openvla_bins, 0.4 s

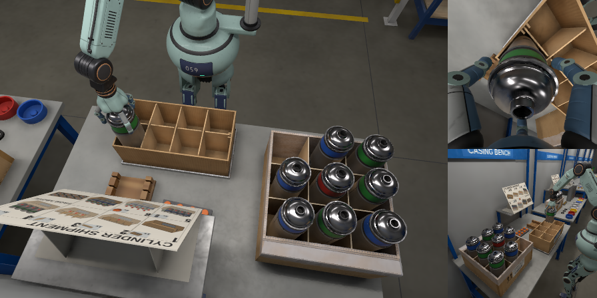R -360 -107 981, -1 47 88, 99 -10 7, 108, tips 0 -64 147, 54 31 147, -53 29 147. Base. Camera 1083, 0 -47 -88

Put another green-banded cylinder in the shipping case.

134 106 89 128 133 136 206 128 129 128 127 128 128 129 128 128 128 128 128
